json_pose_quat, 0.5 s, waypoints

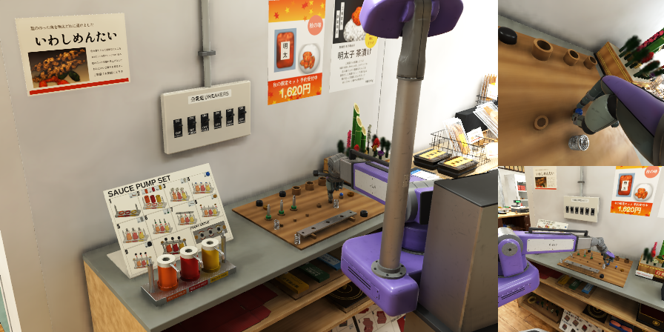R 720 -123 34, 0 0 -100, 88 -47 0, 0, tips 15 36 122, 16 60 122, 7 32 75, -8 29 68, -17 30 59. Base. Camera -939 933 925, 86 -35 -36, -38 -92 0
{"arm": {"position": [0.720, -0.123, 0.034], "rotation": [0.000, -0.857, -0.515, 0.001], "gripper": 0.000, "thumb": [0.015, 0.036, 0.122], "index": [0.016, 0.060, 0.122], "middle": [0.007, 0.032, 0.075], "ring": [-0.008, 0.029, 0.068], "little": [-0.017, 0.030, 0.059]}, "base": [0.000, 0.000, 0.000]}

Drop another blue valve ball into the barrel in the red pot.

{"arm": {"position": [0.715, -0.104, 0.064], "rotation": [0.000, -0.847, -0.532, 0.002], "thumb": [0.017, 0.052, 0.116], "index": [0.018, 0.047, 0.118], "middle": [0.007, 0.032, 0.070], "ring": [-0.008, 0.028, 0.063], "little": [-0.017, 0.031, 0.058]}}
